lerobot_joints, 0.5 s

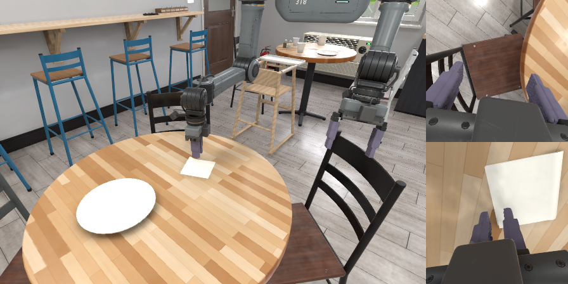R joints 0 -1 26 93 -21 -94 -92, 400 -382 818, -1 0 -100, 100 -6 -1, 21. L joints 11 -5 -19 101 0 -95 19, 519 70 970, 29 -12 -95, -2 -99 11, 94. Torso joints 537. Base. Camera 1142 -162 1330, -83 -18 -52, -21 98 0
{"right_j1.pos": 0.1, "right_j2.pos": -1.1, "right_j3.pos": 25.7, "right_j4.pos": 93.1, "right_j5.pos": -20.8, "right_j6.pos": -93.7, "right_j7.pos": -91.7, "right_grip.pos": 22, "left_j1.pos": 11.2, "left_j2.pos": -4.8, "left_j3.pos": -18.9, "left_j4.pos": 101.2, "left_j5.pos": -0.3, "left_j6.pos": -95.2, "left_j7.pos": 19.2, "left_grip.pos": 100, "t1.pos": 536.6, "forward.pos": 0.0, "left.pos": 0.0, "turn_left.pos": 0.0}

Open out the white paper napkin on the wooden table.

{"right_j1.pos": -0.1, "right_j2.pos": 0.4, "right_j3.pos": 24.2, "right_j4.pos": 88.7, "right_j5.pos": -20.4, "right_j6.pos": -89.6, "right_j7.pos": -90.7, "right_grip.pos": 22, "left_j1.pos": 11.1, "left_j2.pos": -4.8, "left_j3.pos": -18.9, "left_j4.pos": 101.2, "left_j5.pos": -0.3, "left_j6.pos": -95.2, "left_j7.pos": 19.2, "left_grip.pos": 100, "t1.pos": 536.5, "forward.pos": 0.0, "left.pos": -0.1, "turn_left.pos": 0.0}
